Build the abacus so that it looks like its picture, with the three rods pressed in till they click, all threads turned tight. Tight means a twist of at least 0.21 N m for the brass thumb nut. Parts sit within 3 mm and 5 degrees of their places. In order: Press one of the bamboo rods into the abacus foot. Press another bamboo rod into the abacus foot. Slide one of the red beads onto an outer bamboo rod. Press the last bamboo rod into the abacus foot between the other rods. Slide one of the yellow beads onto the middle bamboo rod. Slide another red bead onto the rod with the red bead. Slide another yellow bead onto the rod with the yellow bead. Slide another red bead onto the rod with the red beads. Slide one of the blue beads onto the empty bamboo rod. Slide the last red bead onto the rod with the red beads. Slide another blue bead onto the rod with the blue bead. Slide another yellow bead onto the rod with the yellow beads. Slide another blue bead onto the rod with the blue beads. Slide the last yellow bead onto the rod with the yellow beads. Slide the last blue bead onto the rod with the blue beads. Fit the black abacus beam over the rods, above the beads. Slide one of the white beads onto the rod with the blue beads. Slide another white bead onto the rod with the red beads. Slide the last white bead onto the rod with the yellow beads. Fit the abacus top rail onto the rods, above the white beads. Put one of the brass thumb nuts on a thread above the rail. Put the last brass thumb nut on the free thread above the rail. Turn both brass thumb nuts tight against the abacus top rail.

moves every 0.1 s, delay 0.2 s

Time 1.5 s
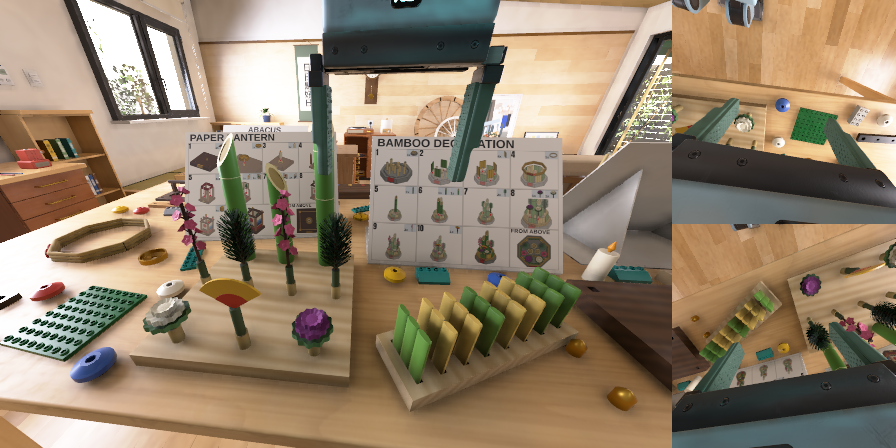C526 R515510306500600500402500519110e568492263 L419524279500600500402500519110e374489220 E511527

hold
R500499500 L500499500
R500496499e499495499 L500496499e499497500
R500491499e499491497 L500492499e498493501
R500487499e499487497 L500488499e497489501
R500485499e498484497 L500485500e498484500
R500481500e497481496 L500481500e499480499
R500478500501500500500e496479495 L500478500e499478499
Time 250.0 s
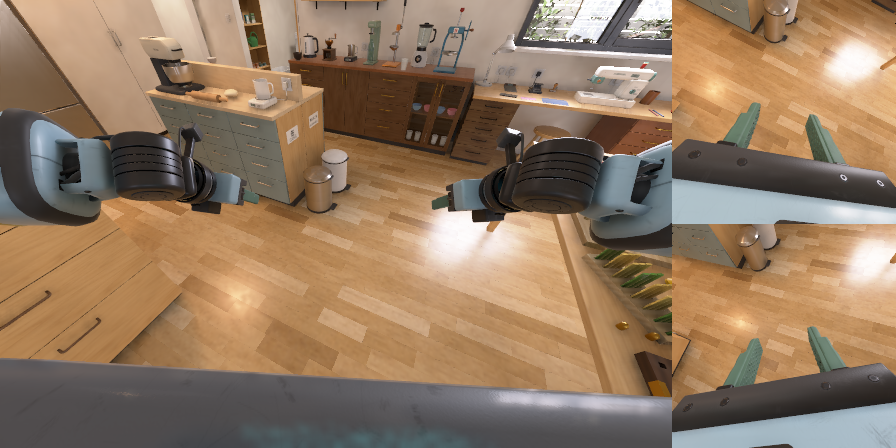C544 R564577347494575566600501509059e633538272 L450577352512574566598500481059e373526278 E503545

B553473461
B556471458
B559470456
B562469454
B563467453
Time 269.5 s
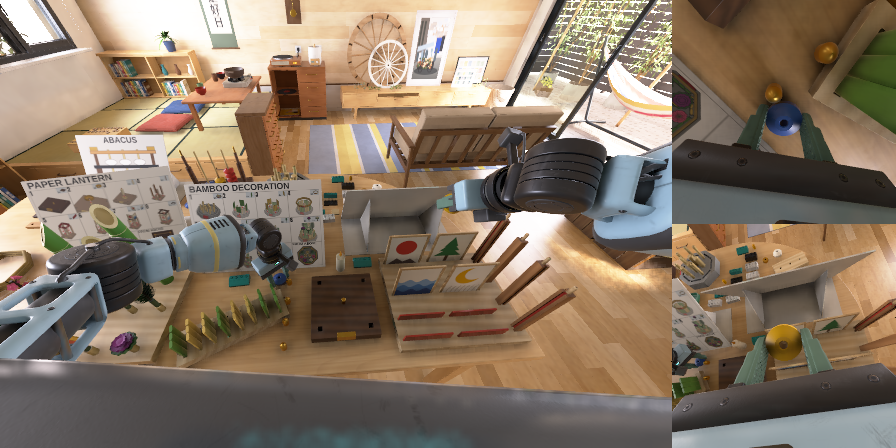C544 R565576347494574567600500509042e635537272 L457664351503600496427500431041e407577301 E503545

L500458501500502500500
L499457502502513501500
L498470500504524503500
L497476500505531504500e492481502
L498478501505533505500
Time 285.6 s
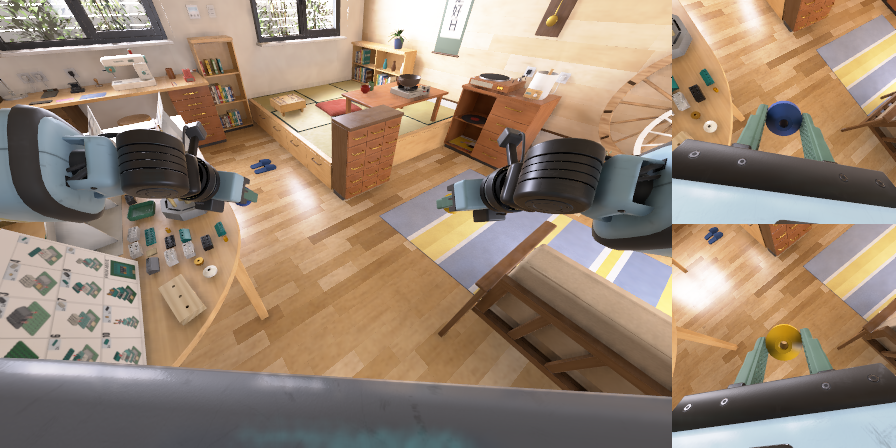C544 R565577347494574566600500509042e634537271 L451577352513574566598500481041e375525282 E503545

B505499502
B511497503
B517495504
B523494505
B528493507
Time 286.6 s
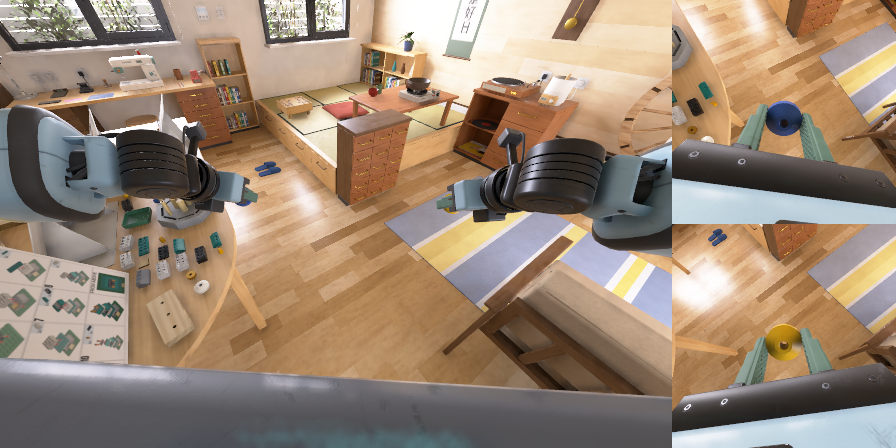C544 R565576347494574567600500509042e634537270 L451577353513574566598500481041e375525281 E503545

B554486513
B558486515
B561485515
B564484516
B567483516
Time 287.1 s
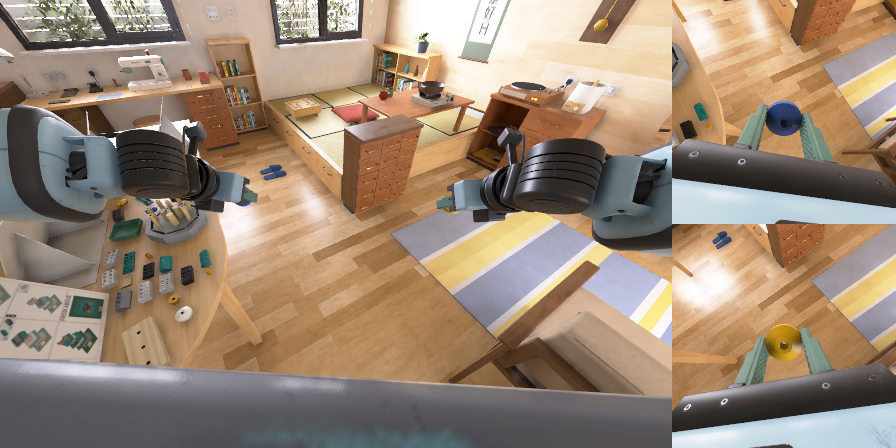C544 R565577347494574567600500509042e634537269 L451577353513574566598500481041e375525281 E503545

B568483517
B570483517
B571483517
B572482517
B573482518
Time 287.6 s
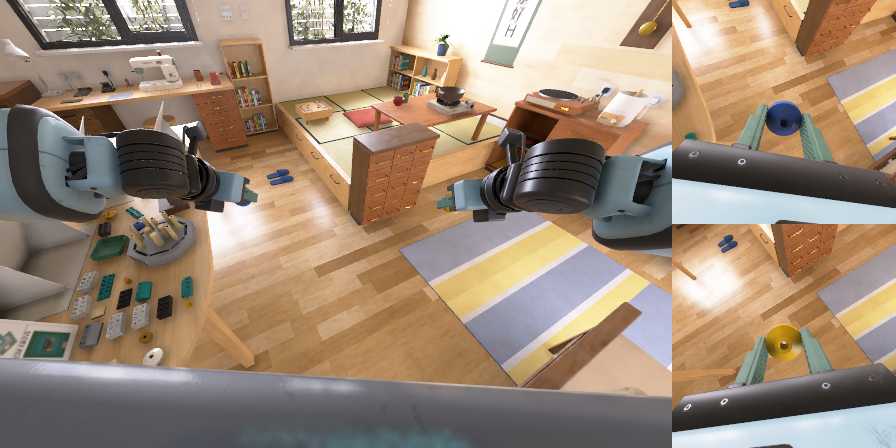C544 R565577347494574567600500509042e634537268 L451577353513574566598500481041e375525280 E503545

B572482518
B572482518
B571483517
B570483517
B568483516
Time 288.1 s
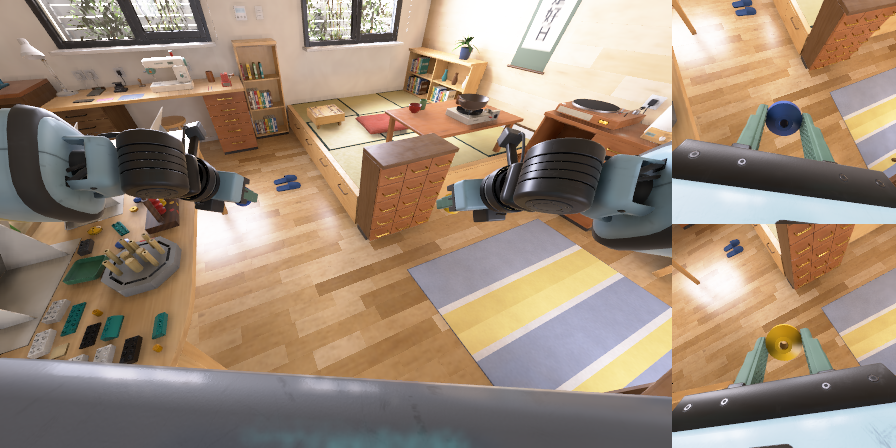C544 R565577347494574567600500509042e634537267 L451577353513574566598500481041e374525280 E503545

B565484516
B563485515
B560485515
B556486514
B553487513
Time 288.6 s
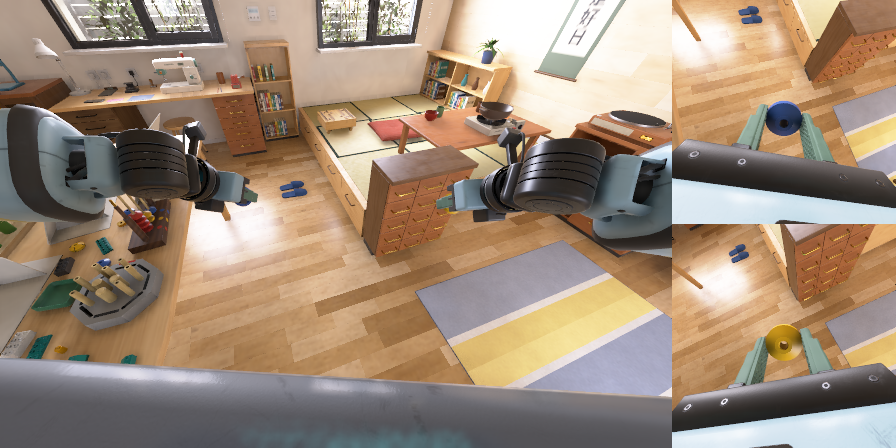C544 R565577347494574567600500509042e634537268 L451577353513574566598500481041e375525280 E503545

B549487512
B545488511
B540490510
B536491508
B531492507
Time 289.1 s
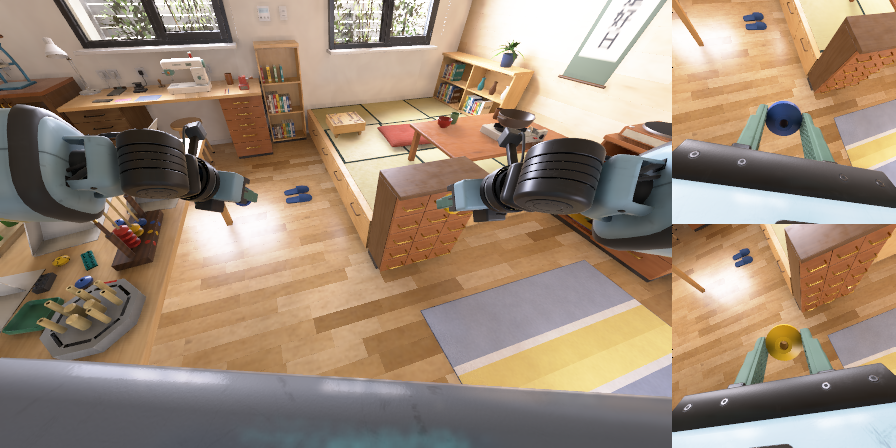C544 R565577347494574566600500509042e634537269 L451577352513574566598500481041e375525280 E503545

B525494506
B519495505
B514496504
B509497502
B504499501
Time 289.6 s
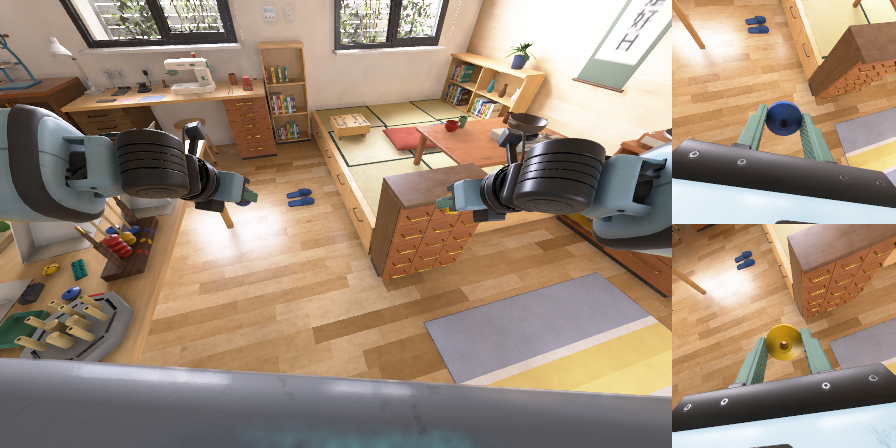C544 R565577347494574566600500509042e634537272 L451577352513575565598500481041e375525282 E503545

B504499503
B508498509
B515495516
B522493523
B528491528
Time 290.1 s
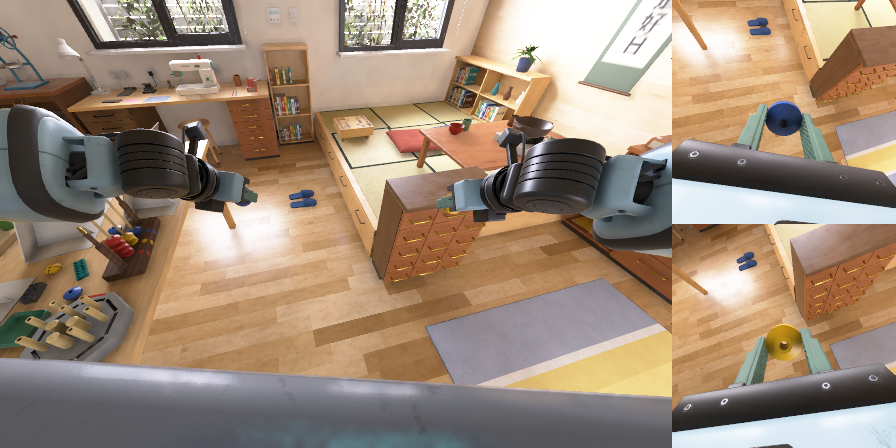C544 R565576347494574567600500509042e635537272 L451577353513574566598500481041e376525284 E503545

B534489535
B539488540
B544487546
B548486551
B553484556
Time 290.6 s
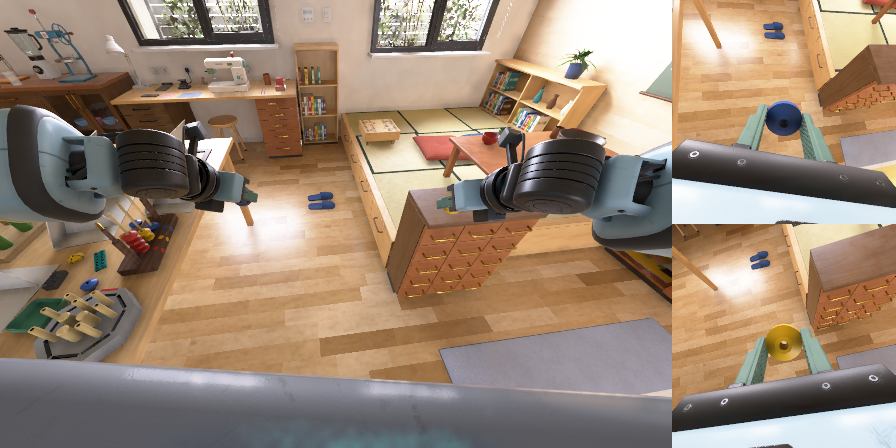C544 R565577347494574567600500509042e634537268 L451577353513574566598500481041e375525283 E503545

B558483559
B561483563
B564482566
B567481570
B568481571
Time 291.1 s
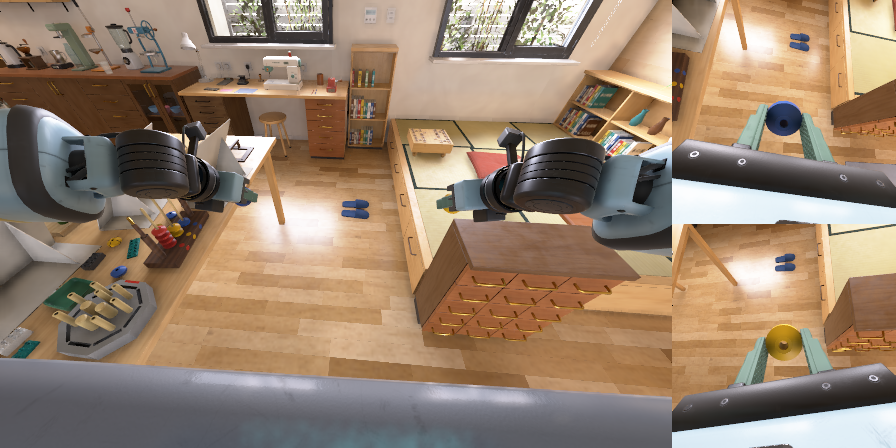C544 R565577347493574567600500509042e634537266 L451577353513574566598500481041e375525283 E503545

B570481573
B571481573
B571481574
B571481574
B570481572
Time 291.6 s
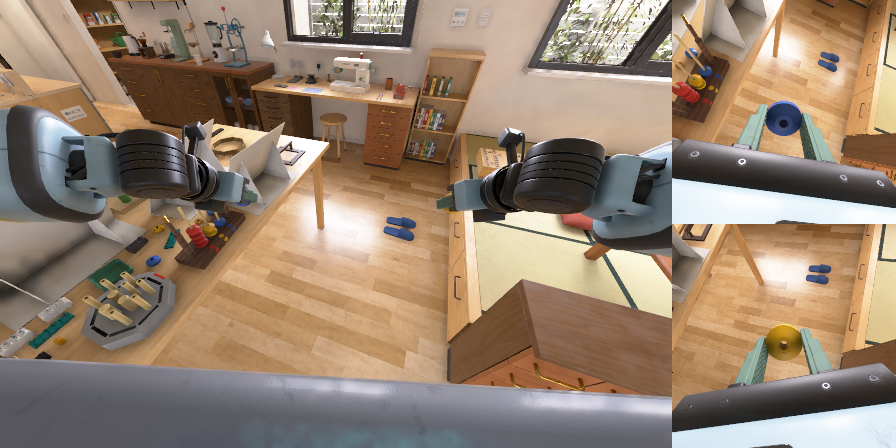C544 R565577347493574567600500509042e634537265 L451577353513574566598500481041e375525283 E503545

B569481571
B566481569
B564482567
B560483563
B557484559
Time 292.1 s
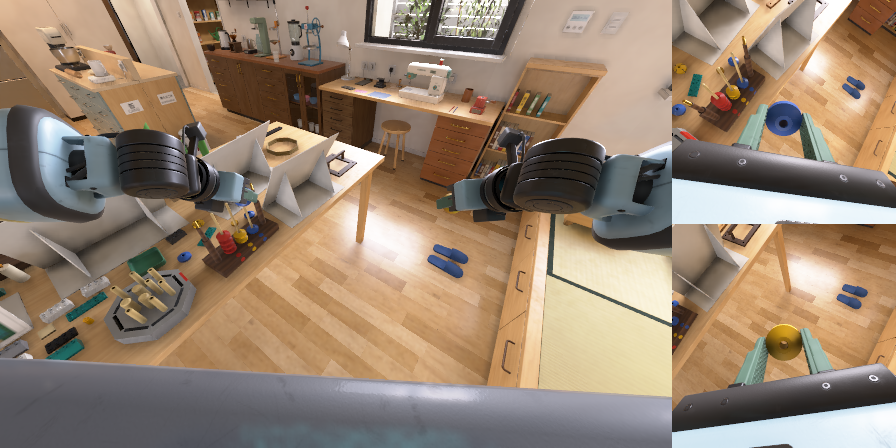C544 R565577347493574566600500509042e634537265 L451577352513574566598500481041e375525282 E503545

B553484555
B549485551
B544487546
B539489541
B533490535
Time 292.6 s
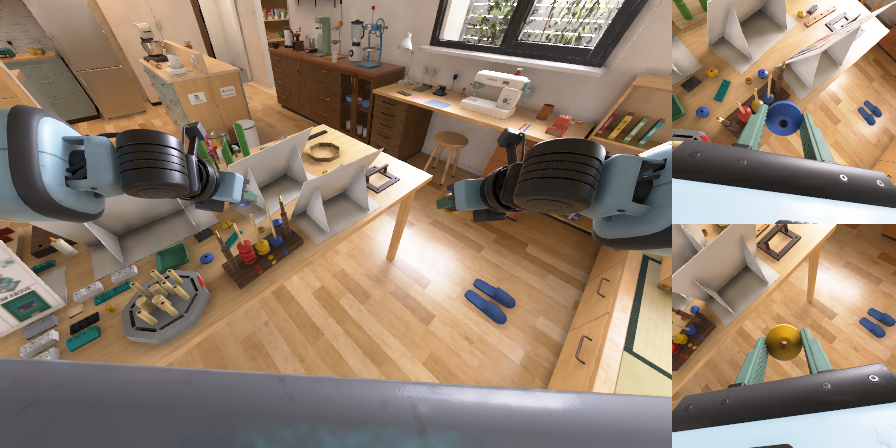C544 R565577347494574566600500509042e634537272 L451577352513574566598500481041e375525282 E503545

B527491529
B521493522
B515495516
B509497509
B504498505
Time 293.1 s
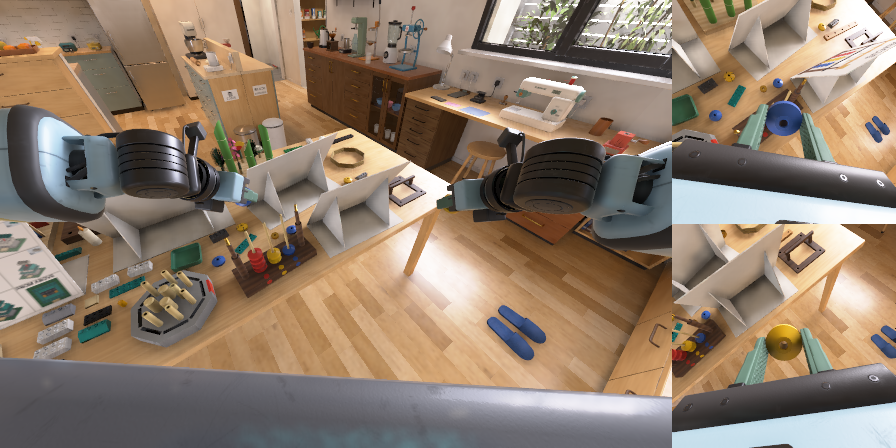C544 R565577347494574566600500509042e634537270 L451577352513574566598500481041e375525282 E503545

B505496510
B510491522
B518485536
B525481549
B530477560
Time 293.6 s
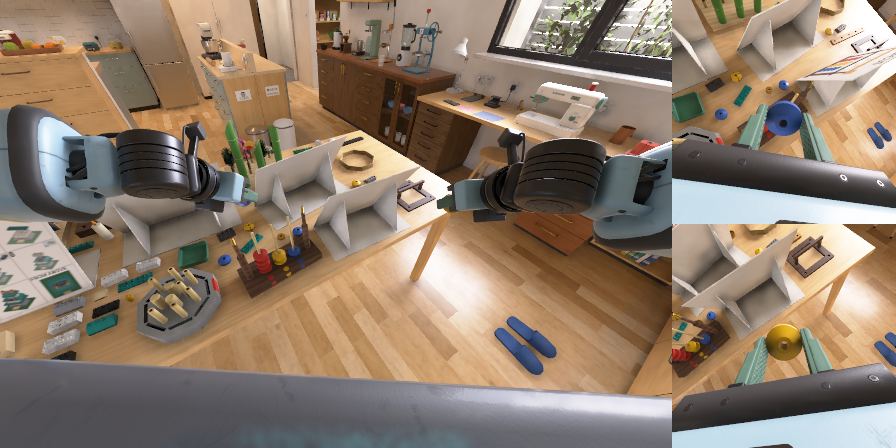C544 R565576347494574567600500509042e635537270 L452577353513574566598500481041e376525285 E503545

B534475568
B536473572
B537472574
B536473573
B535474570
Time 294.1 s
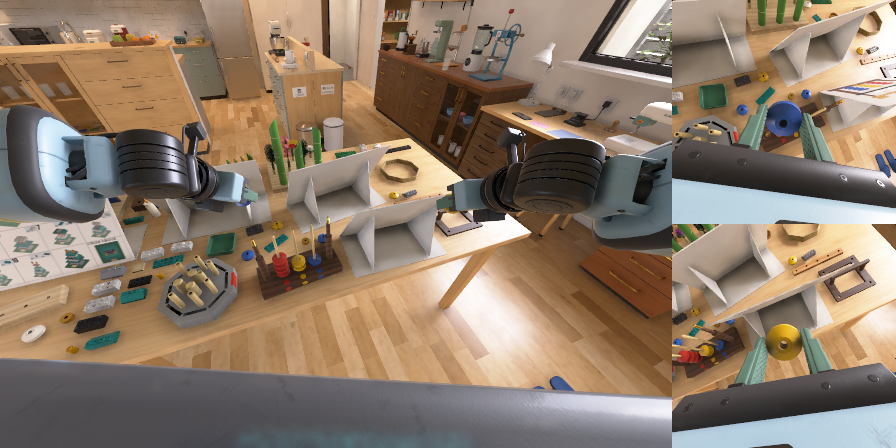C544 R565577347494574567600500509042e634537267 L451577353513574566598500481041e375525285 E503545

B532476564
B527480554
B521484543
B514489530
B507494516
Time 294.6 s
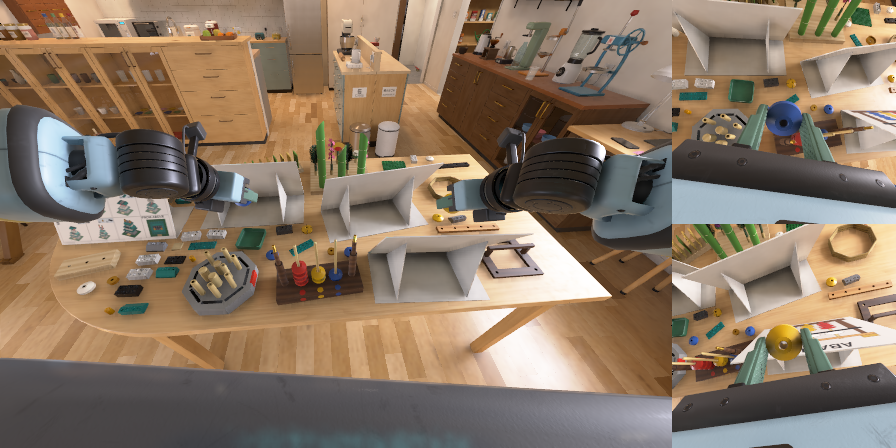C544 R565577347494575566600500509042e634537269 L451577352513574566598500481041e375525283 E503545

hold
hold
hold
hold
hold
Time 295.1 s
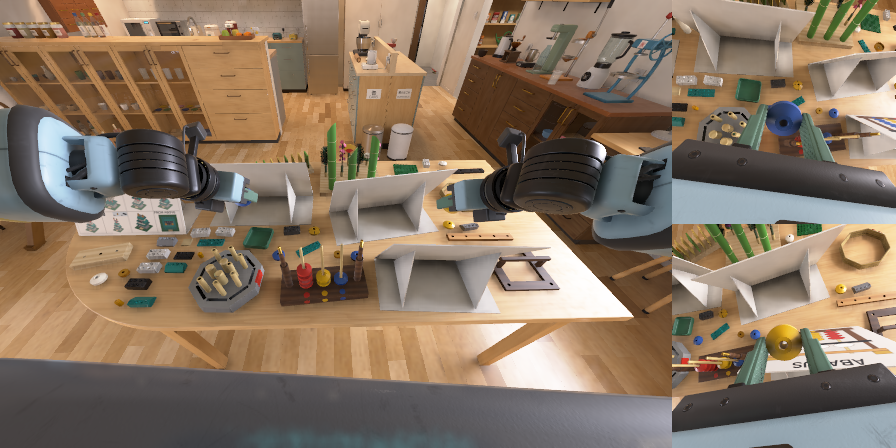C544 R565577347494574567600500509042e635537272 L451577353513574566598500481041e375525283 E503545

hold
hold
hold
L518511496494497500500
L537522492487495501500
L546527490485494501500
